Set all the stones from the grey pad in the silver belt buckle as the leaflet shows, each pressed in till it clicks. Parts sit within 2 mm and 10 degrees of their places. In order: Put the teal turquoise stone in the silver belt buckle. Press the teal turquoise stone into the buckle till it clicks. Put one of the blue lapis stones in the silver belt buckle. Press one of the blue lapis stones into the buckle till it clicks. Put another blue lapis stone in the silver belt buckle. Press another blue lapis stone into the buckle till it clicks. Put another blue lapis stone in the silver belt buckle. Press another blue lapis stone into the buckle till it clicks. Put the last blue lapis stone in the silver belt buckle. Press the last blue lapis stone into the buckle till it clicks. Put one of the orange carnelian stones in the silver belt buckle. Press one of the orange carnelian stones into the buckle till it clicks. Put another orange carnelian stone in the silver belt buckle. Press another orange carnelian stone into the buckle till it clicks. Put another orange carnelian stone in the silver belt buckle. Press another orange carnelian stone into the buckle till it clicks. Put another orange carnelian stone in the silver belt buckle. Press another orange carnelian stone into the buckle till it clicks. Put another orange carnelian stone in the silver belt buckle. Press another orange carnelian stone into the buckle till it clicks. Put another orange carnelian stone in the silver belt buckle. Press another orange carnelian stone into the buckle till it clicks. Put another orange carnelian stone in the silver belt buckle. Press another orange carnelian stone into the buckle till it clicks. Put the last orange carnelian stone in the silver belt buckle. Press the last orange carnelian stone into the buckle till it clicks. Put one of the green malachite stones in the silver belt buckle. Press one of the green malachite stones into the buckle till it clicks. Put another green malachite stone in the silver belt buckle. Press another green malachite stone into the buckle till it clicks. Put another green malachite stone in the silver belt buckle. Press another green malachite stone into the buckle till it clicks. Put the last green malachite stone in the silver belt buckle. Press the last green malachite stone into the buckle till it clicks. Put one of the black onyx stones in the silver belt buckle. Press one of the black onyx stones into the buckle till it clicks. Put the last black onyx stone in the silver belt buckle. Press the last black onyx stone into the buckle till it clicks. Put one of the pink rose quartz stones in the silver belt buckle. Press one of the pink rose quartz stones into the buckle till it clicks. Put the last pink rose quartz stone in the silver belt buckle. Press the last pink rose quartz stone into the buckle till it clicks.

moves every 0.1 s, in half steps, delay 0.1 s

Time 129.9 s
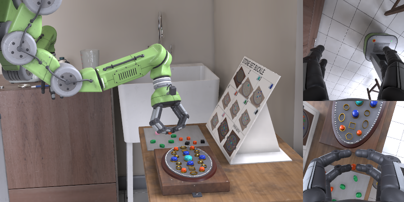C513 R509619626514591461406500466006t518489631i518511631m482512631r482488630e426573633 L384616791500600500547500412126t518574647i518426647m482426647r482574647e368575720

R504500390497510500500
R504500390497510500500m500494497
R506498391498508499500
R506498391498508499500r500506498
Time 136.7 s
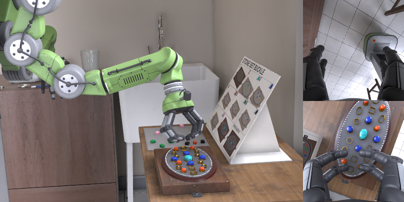C513 R520619615519590461411499454020t518482631i518518631m482519631r482481631e432574633 L384616791500600500547500412126t518574647i518426647m482426647r482574647e368576719

R517500612503472500500
R519500613503472500500
R519502613503472500500
R520510612500472500500
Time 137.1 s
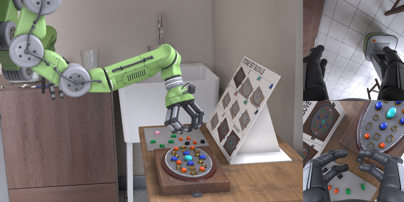C513 R524619639526590467422500437020t518482631i518518631m482519631r482481631e435573638 L384616791500600500547500412126t518574647i518426647m482426647r482574647e368576719

R518518608500472500500
R515532592503472500500
R512540571503474500500
R507542542503478500500
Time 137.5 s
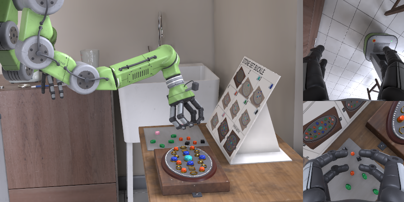C513 R528625660532590472436499423020t518482631i518519631m482519631r482481631e439574643 L384616792500600500547500412126t518574647i518426647m482426647r482574647e368576719

R504536521504484498500
R501522506503490500500
hold
R500500497
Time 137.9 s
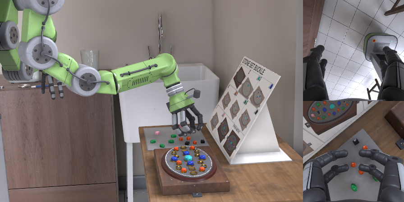C513 R529631665534591476444499417020t518482631i518519631m482519631r482481631e439575643 L384616791500600500547500412126t518574647i518426647m482426647r482574647e368575719

R498500499501500498500
hold
hold
R500508497
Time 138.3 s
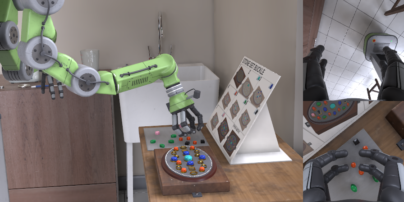C513 R528631665535591476444500417020t518482631i518519631m482519631r482481631e438575643 L384616791500600500547500412126t518574647i518426647m482426647r482574647e368576719

R500518497
R500522497
R500518500
R498512499
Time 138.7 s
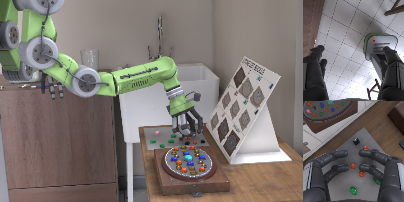C513 R529634664535591476444500417020t518482631i518519631m482519631r482481631e439576643 L384616791500600500547500412126t518574647i518426647m482426647r482574647e368576719

hold
hold
Rt500506499i500494499m500495500r500505500
hold
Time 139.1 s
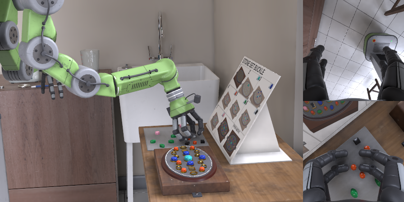C513 R529635664535591476444500417020t518482631i518518631m482519630r482481630e439576643 L384616791500600500547500412126t518574647i518426647m482426647r482574647e368576719

Rt500505500i500495500
Rt500503500i500497500m500496500r500504500
Rt500501499i500495498m500495498r500505498
Rt500506496i500488493m500488494r500512494
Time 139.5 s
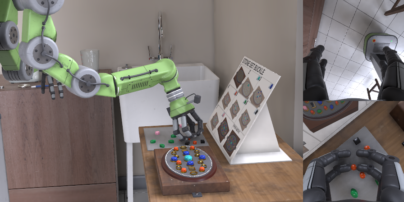C513 R529635665535591476444500417007t518488630i518512630m482514630r482487630e439576643 L384616792500600500547500412126t518574647i518426647m482426647r482574647e368576719

Rt500509493i500483489m500483489r500517489
Rt500506496i500489493m500486492r500514492
R498494499t500502499i500496498m500489494r500511494
R500486497t500496504i500507505m500499502r500501502
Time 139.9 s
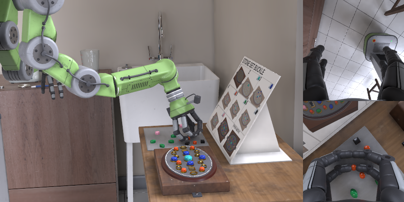C513 R529635664535591476444500417000t518492627i518504626m482512629r482488629e439576643 L384616791500600500547500412126t518574647i518426647m482426647r482574647e368576719

R499470492500502500500
R500454482500508500500r500501502
R499442460500514500500m500497500
R499442432500522500500
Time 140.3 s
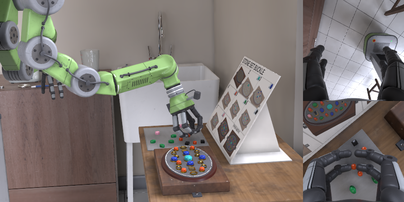C513 R529628662534591475441500419005t518489630i518511631m482513632r482487632e438575642 L384616791500600500547500412126t518574647i518426647m482426647r482574647e368575719

R496454409500526500500r500503499
R498468398500526500500m500497499r500503498
R499482391499526502500m500497498r500504498
R498492388499528502500
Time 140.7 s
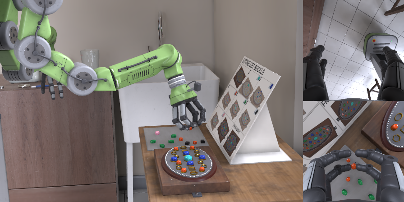C513 R528620643530591470428501431006t518488631i518511631m482513632r482487632e437573637 L384616791500600500547500412126t518574647i518426647m482426647r482574647e368575719

R498496388497528500500m500496498r500504498
R499498391497526500500m500496498r500504497
R497500392497526500500
R496500391498526499500m500496497r500504497
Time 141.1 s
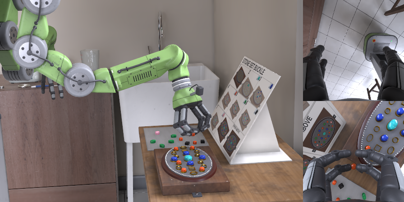C513 R528619621523591465416500445006t518488631i518511631m482512632r482488631e438573633 L384616791500600500547500412126t518574647i518426647m482426647r482574647e368575719

R496500397498526499500
R498502408500526500500r500505497
R497508428500524500500
R496514451498518499500m500495498r500505498
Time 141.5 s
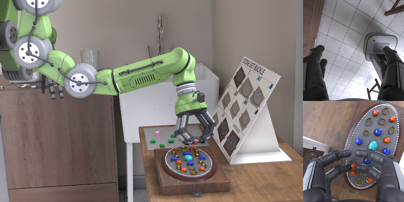C513 R527620600516591462408500462006t518488631i518511631m482512631r482488630e442573629 L384616791500600500547500412126t518574647i518426647m482426647r482574647e368575719

R497512472497512500500m500495497
hold
Rm500494497
hold
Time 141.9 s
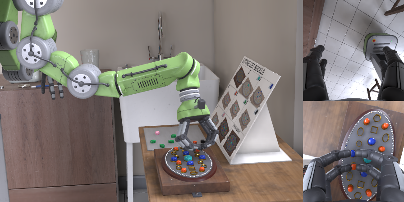C513 R527622595513591460405499469006t518488631i518511631m482512631r482488631e443573628 L384616791500600500547500412126t518574647i518426647m482426647r482574647e368576719

hold
Rr500506498
R498502499
R498510499m500494497
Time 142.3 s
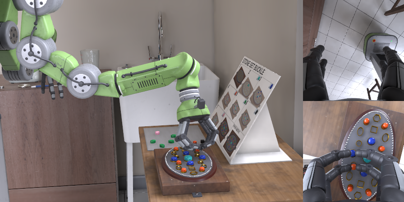C513 R527622595513591460405500469006t518488631i518511631m482512631r482488631e443573628 L384616791500600500547500412126t518574647i518426647m482426647r482574647e368576719

R498516499r500506497
R499518502m500493497
R497514500
R498506499
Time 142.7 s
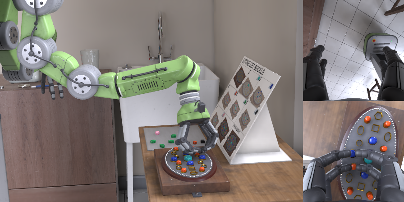C513 R527625595513591460405499469006t518488631i518511631m482512631r482488631e443574628 L384616791500600500547500412126t518574647i518426647m482426647r482574647e368575719

hold
hold
hold
Rt500494500i500506500m500499498r500500498
Rt500493500i500508500m500502498r500496498
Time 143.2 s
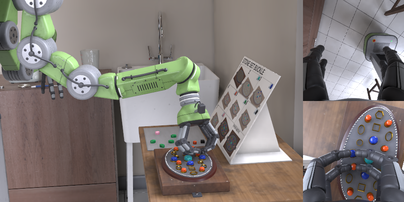C513 R527625595513591460405500469009t518487631i518512631m482512630r482488630e443574628 L384616791500600500547500412126t518574647i518426647m482426647r482574647e368576719

Rt500494500m500504499r500495499
Rm500505500r500495500
Rm500505501r500496501
Rm500504502
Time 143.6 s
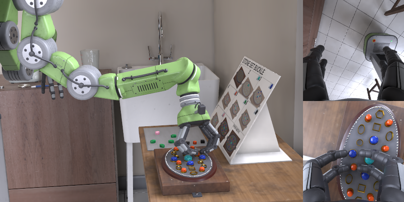C513 R527626595513591460405499469021t518481631i518519631m482517629r482482629e443574628 L384616791500600500547500412126t518574647i518426647m482426647r482574647e368576719

R497494500r500499502
R498488499r500499501
R498482499
R498480499
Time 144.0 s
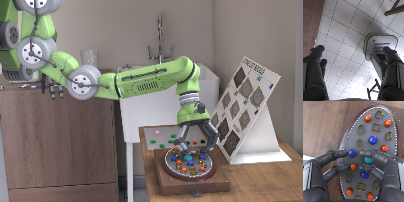C513 R527624595513591460405500469022t518481631i518519631m482518630r482481631e443574628 L384616791500600500547500412126t518574647i518426647m482426647r482574647e368576719

R499484502
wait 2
R498498499
hold
Rt500505500i500495500m500495500r500505500
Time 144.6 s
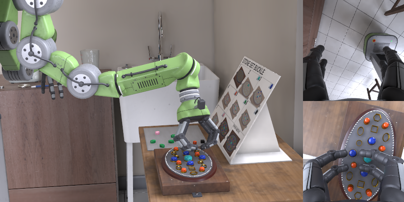C513 R527622595513591460405500469022t518481631i518519631m482518630r482481631e443573628 L384616791500600500547500412126t518574647i518426647m482426647r482574647e368576719

R498500496
Rt500505500i500495500r500505500
Rt500503500i500495500m500495500r500505500
Rt500503500i500495500m500495500r500505500
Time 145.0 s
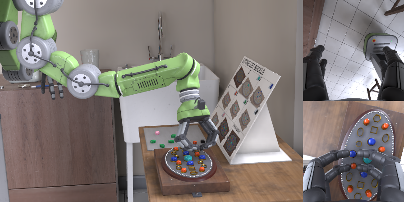C513 R527622595513591460405500469010t518487631i518513631m482513630r482487631e443573628 L384616791500600500547500412126t518574647i518426647m482426647r482574647e368576719

R498500499t500503500i500495500m500495500r500505500
Rt500504500i500495500m500495500r500505500
R497502500t500504500i500495500m500495500r500505500
R498506499t500504500i500495500m500495500r500505500
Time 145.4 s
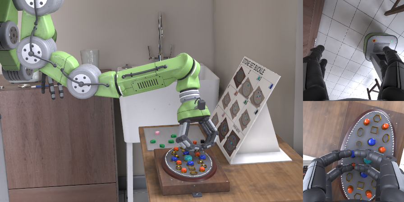C513 R527623595513591460405500469000t518491631i518507631m482507631r482492631e443573628 L384616791500600500547500412126t518574647i518426647m482426647r482574647e368576719

R500514497t500504500m500497500
R499522494t500502499i500496498m500496498r500504498
R498530493t500503497i500493496m500493497r500506497
R498532493t500502498i500495497m500495499r500504499
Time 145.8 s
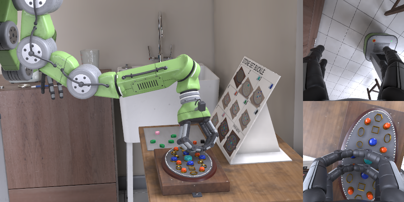C513 R528624594514590460405501469000t518493631i518505631m482506629r482494629e443574628 L384616792500600500547500412126t518574647i518426647m482426647r482574647e368575719

R498530493
hold
hold
R497512497t500501499i500498498m500497501r500502501
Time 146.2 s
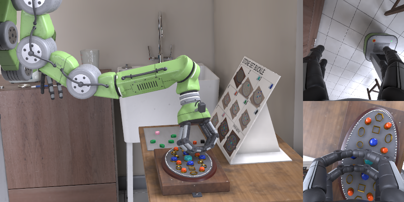C513 R528624594514591460405501468000t518493631i518505631m482507628r482494628e444574627 L383617792500600500547500412126t518574647i518426647m482426647r482574647e368576719

R496498505t500495499i500505499m500503502r500496502
R494482526499504502500t500490500i500512500m500510502r500489502
R490468554498506499500t500489501i500513500m500513502r500487502
R487470580498510499500t500494500m500509501r500491501
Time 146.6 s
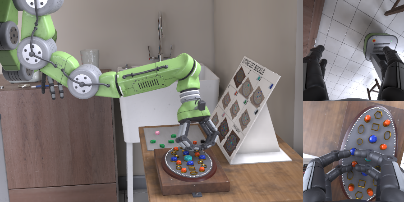C513 R527621599512591460404500471014t518484631i518514631m482514630r482485630e443573629 L385616791500600500547500412126t518574647i518426647m482426647r482574647e368576719

R481484596500514500500t500498500i500504500
R484494603500516500500
R484500603499516502500
R485502601499516502500
